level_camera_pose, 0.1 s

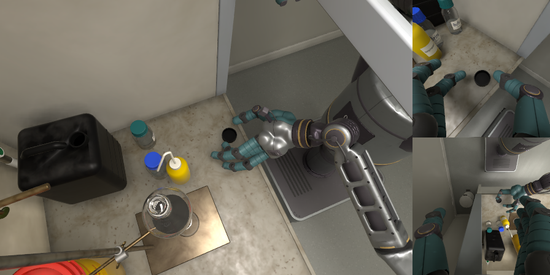R 142 364 591, 0 100 0, 37 0 -93, 202, tips 0 -119 232, 37 116 235, 0 116 235, -37 116 235. L 86 825 360, -74 61 29, 39 4 92, 77, tips 0 49 232, 37 -117 227, 0 -57 234, -37 -117 227. Camera 1786, -1 93 38, 100 2 0
R536591398500600500537500407202t500500500i500500500m500500500r500500500 L522706340426561529539504592077t500500500i500500500m500500500r500500500

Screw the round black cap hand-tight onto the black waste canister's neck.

L521707340426561529539504592078i500486494r500486494
